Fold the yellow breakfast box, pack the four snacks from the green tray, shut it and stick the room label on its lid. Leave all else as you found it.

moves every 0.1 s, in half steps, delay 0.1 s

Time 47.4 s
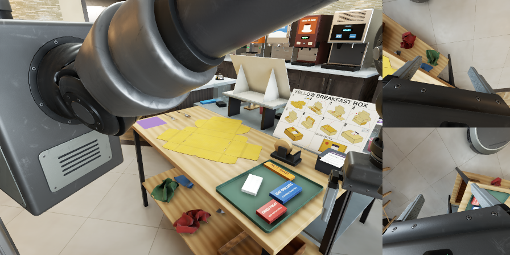C524 R575577311500600500414500550110e546476267 L383597510500600500414500550110e339505474

hold
R500494500 L500494500
R500482500e500482500 L500482500e500482500
R500464500e500464500 L500464500e500464500
R500450500e498450499 L500450500e500452500
R498444499e497448500 L498444499e498450499
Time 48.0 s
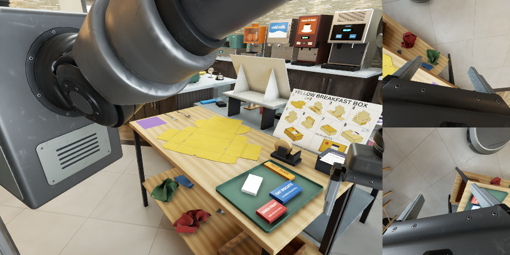C524 R575571311500600500414500550110e545470267 L383590510500600500414500550110e339499474

R498444499e496448499 L498444499e498450499
R500452500e498454499 L500452500e500454500
R500458500e500458500 L500458500e500456500
R502462501e503460500 L500462500e502458501
R500472500e507466501 L500472500e502466501
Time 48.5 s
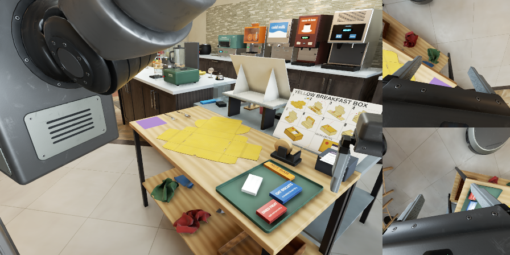C524 R575559311500600500414500550110e545458267 L383578510500600500414500550110e338487474

Le502484501
hold
hold
hold
hold
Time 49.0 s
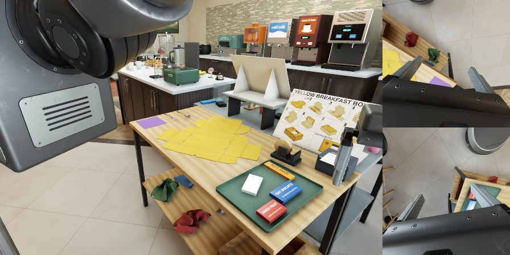C524 R575557311500600500414500550110e546456267 L383577510500600500414500550110e339485474

hold
B500500505
B500500517
B500500532
R499498504 L496502502 B500500545
L493502502 B500500556
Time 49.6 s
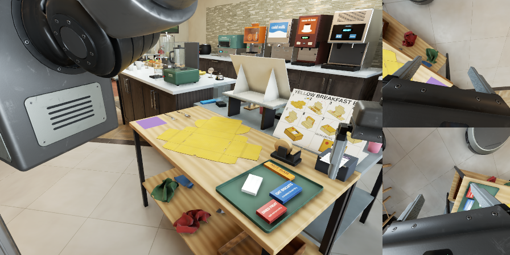C524 R577557321500600500411500545110e551456278 L372577507500600500411500545110e328485468

R499498504 B500500565
B500500573
R498500501 B500500575
L499498498 B500500577
B500500573
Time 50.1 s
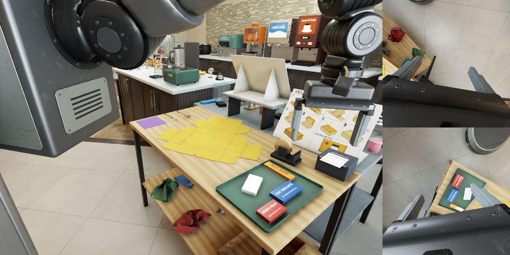C524 R575557364500600500402500521110e561456316 L330577492500600500402500521110e296485441

B500500569
B500500561
R501500497 L502500499 B500500551
B500500538
R503500497 L504498501 B500500524
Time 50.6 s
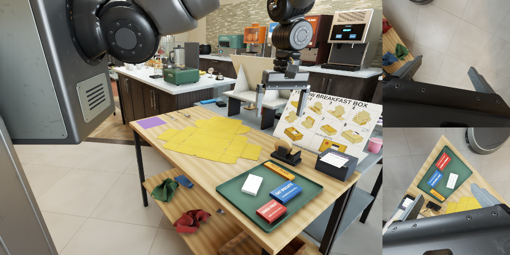C524 R564557399500600500400500499110e562456348 L296577469500600500400500499110e276485414

R503500497 L505498503 B501500510
R503500497 L505498503 B506500502
B516500499
B528500499
B539500500
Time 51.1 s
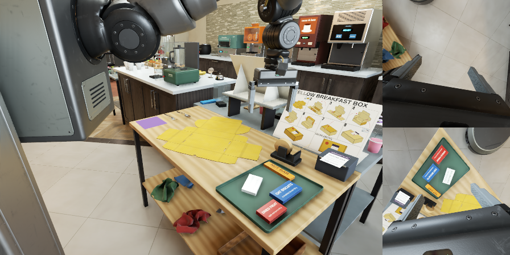C524 R563557406500600501400500496110e561456356 L293576469500600500400500496110e275485419

B548500500
B556500500
B561500500
B566500500
B567500500
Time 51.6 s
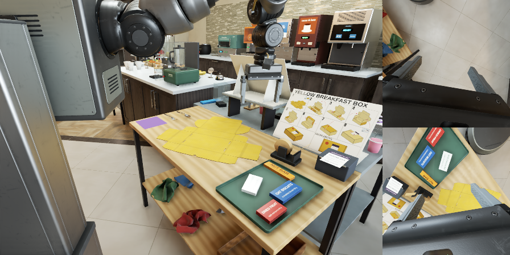C524 R561557436500600500400500496110e560456386 L292577498500600500400500496110e274485449

B567500500
B564500500
R499500498 B560500500
B552500501
B544500501
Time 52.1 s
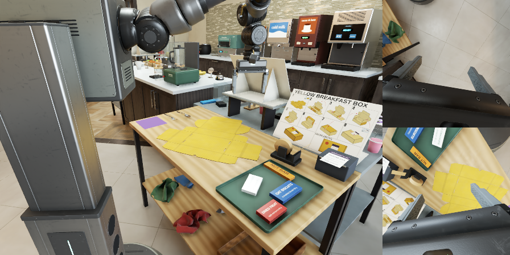C524 R560557470500600500400500496110e559456419 L290577533500600500400500496110e272485481

B533500500
B522500500
B511500500
B503500496
B500500487
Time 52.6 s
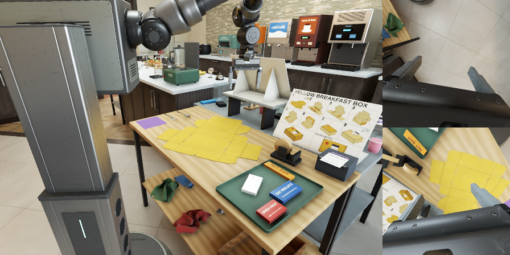C524 R559557483500600500400500496110e558456429 L290577546500600499400500496110e272485492

B499500475
R502500499 L503500503 B499500464
R504502501 B500500454
L505500502 B500500446
B500500437
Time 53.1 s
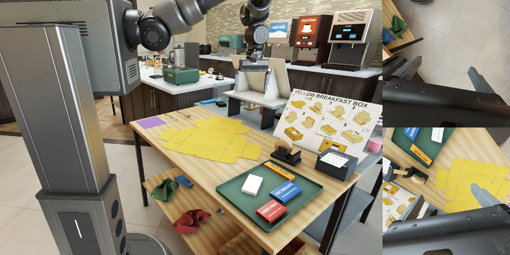C524 R566557464500600500400500507110e559456408 L306577559500600500400500508110e284485510

L501498497 B500500431
R500498496 B500500425
R501500497 L503498501 B500500421
B500500419
B500500418
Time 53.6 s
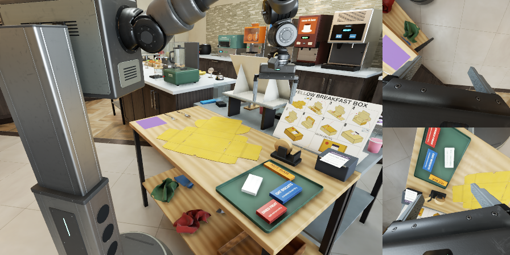C524 R574557420500600500406500534110e551456367 L349577580500600500406500534110e316485540

R499500498 B500500420
B500500421
B500500426
L497500500 B500500431
B500500440
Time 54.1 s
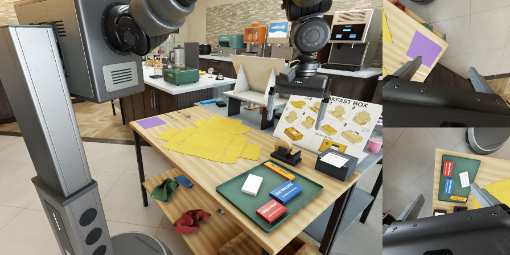C524 R568557372500600500419500559110e532456329 L398577590500600500419500559110e354485561

B500500448
R501498503 L497502501 B500500456
B500500465
L496500500 B500500477
R498500504 B500500488
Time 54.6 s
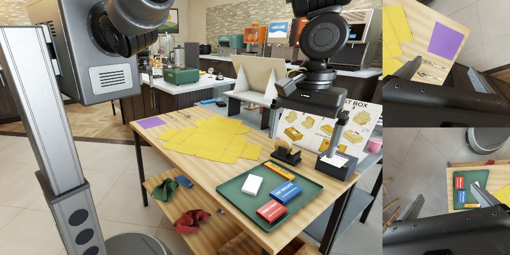C524 R559557346500600500430500572110e518456311 L427577590500600500430500572110e376485568

R500500504 L495500502
hold
hold
hold
hold
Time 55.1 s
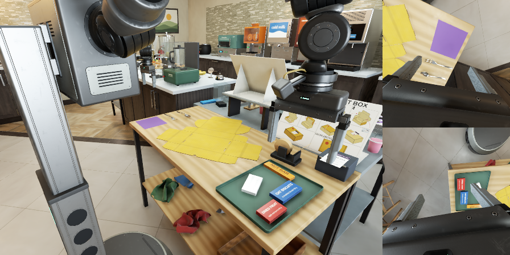C524 R559557345500600500431500572110e518456311 L429577590500600500431500573110e377485568

E503500
E520503
E546506
E567509
E570510
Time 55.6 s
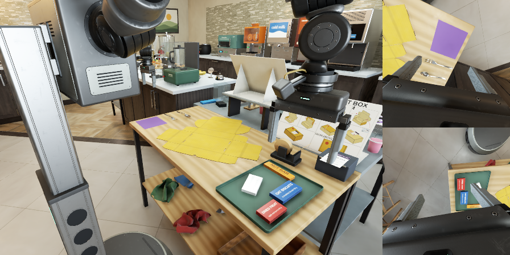C524 R559557345500600500431500572110e518456311 L429577590500600500431500573110e377485568

E551507
hold
hold
hold
hold
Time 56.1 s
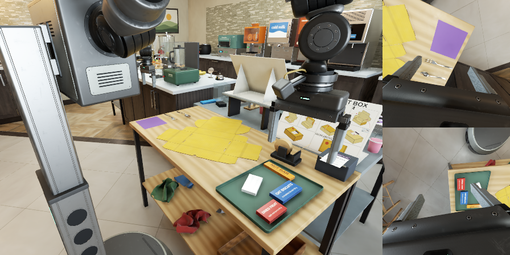C524 R559557345500600500431500572110e518456311 L429577590500600500431500573110e377485568

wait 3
R500502500
R500508503501496501500
R503516506504492501500
R504526510506488503500e511532491
R506538517509486503500e517546488
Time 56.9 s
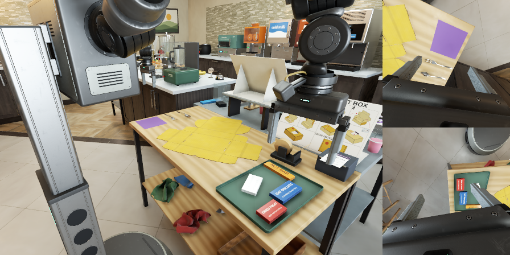C524 R559559346499600502429498570110e519459310 L429577590500600500431500573110e377485568

R508548521510480504500e522554491
R508556527511476503500e525560494
R505566535513472504500e528574494
R507572545514466502500e531584496
R506580555517462502500e537590508
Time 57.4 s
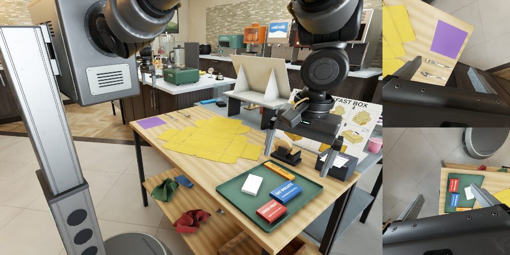C524 R561573353494599511416489554110e526476309 L429577590500600500431500573110e377485568

R503586566517456502500e541596517
R499590579517452502500e546602527
R498594592517446500500
R494594605520442497500
R487594618520438497500e547608567
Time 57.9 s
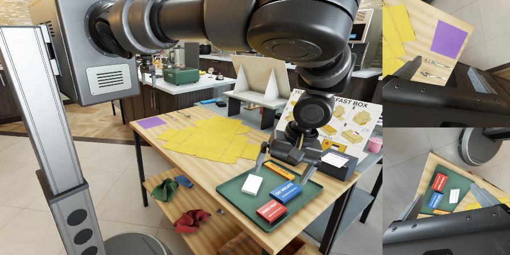C524 R561593369487597521403483518110e535496314 L429577589500600500431500573110e377485568

R485586626520434494500e547598581
R481578636520430491500e549592599
R475574645520426488500e544584608
R471566652518422487500e540578623
R467554654518420484500e534566632
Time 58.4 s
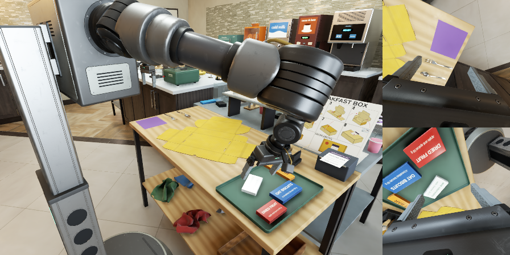C524 R557615402477594527410490458110e546521336 L429577589500600500431500573110e377485568

R463544655518418481500e527552639
R463534655518414478500e521540647
R463524652516414477500e514528651
R463514647515416476500e505516648
R464506642514418474500e497504649
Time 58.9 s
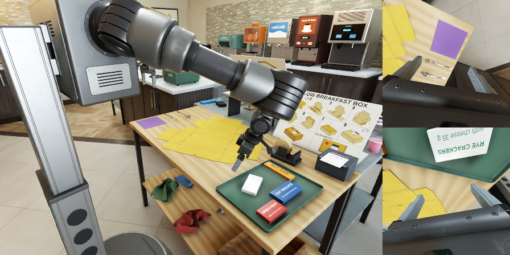C524 R547626444473594522468513406110e553535379 L429577590500600500431500573110e377485568

R467496634513420471500e489494642
R469490625511422471500
R472484617509424470500
R476480607506430470500
R478476598506434470500
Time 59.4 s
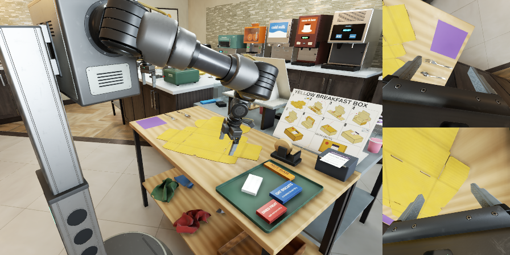C524 R539624476484597516539521410110e548531412 L429577590500600500431500573110e377485568

R482474588505440472500
R488474577504446473500
R492472570502452474500
R493474560502458477500
R494476550502466480500
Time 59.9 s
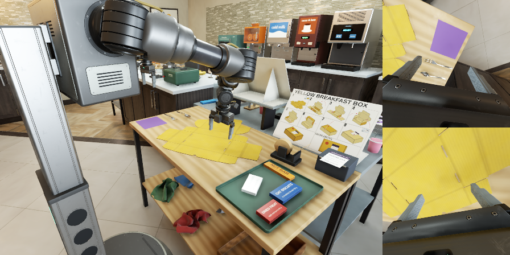C524 R536618497500599515580509441110e540523433 L429577590500600500431500573110e377485568

R495482537501474484500
R498486528500482489500
R499492516498490493500
R500494508500494497500
R501498501501498499500
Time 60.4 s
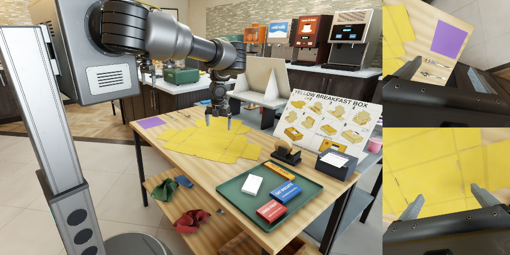C524 R535614504507599515590500456110e536520439 L429577590500600500431500573110e377485568

hold
hold
hold
L501504487500514500500
L502510472501532499500
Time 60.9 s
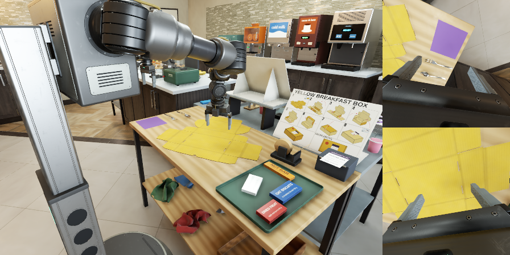C524 R535614504508598516590500457110e536520439 L429577590500600500432500573110e376485568

L503518453503552500500
L504522440504564498500
L505524433504572498500
L505524431501574499500e497500500
L505524431503572497500
